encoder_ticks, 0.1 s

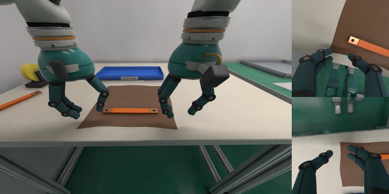R joints 95 51 -86 119 84 -76 0, 377 -86 64, 1 0 -100, 2 100 0, 37, tips 0 -28 146, 12 27 147, -12 27 147. L joints 74 57 -65 120 -104 89 4, 391 154 54, 2 1 -100, 28 -96 -1, 37, tips 0 28 145, 12 -26 146, -12 -27 147. Torso joints 461. Base. Head 0 34. Camera 195 0 225, 83 0 -56, 0 -100 0
3132,2623,1065,3401,3000,1186,2052,37,0,-28,146,12,27,147,-12,27,147,2890,2702,1308,3419,863,3062,2091,37,0,28,145,12,-26,146,-12,-27,147,461,0,0,2048,2049,2439

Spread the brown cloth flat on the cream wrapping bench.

3131,2610,1064,3396,2995,1186,2060,38,0,-28,145,12,27,146,-12,27,146,2886,2731,1304,3439,866,3054,1984,38,0,28,145,12,-27,146,-12,-26,146,461,0,0,2048,2049,2439
